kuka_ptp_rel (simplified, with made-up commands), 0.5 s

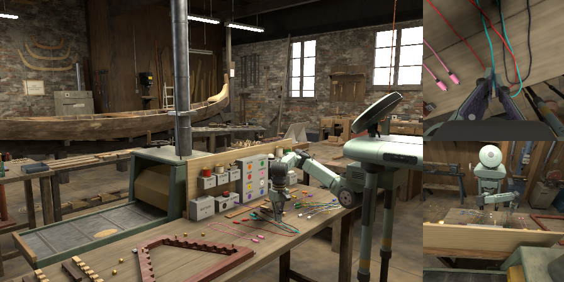R joints 16 109 -75 124 114 -91 134, 462 288 72, 0 0 -100, -40 -92 0, 3. Torso joints 589. Base. Camera -392 1554 698, 71 -68 -16, -70 -72 -2

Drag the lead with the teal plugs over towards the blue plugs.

PTP_REL {A1 -7.27, A2 6.59, A3 11.28, A4 -1.72, A5 6.13, A6 -7.69, A7 4.59}
GRIP(0.4)
